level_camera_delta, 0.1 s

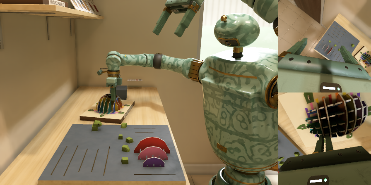R -133 392 1348, -1 100 1, 19 -1 98, 8. L 81 17 751, -48 85 -23, -43 0 90, 110. Base. Camera 490, 0 26 97, 100 -2 0

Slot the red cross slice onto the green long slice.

R502484494500500500501 L500500500 B500500500
